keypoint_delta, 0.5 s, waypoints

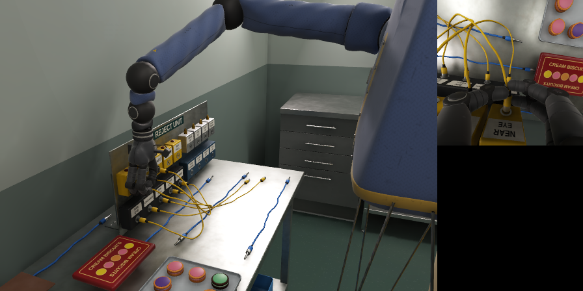R -239 527 1028, -5 100 1, -31 0 -95, 0, tips 0 -14 158, 15 5 160, -15 12 160. Base. Camera 689, -1 35 94, 100 2 0

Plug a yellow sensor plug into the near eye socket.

R493500503500500500500500500t500506496i500495497m500493497 B500500500
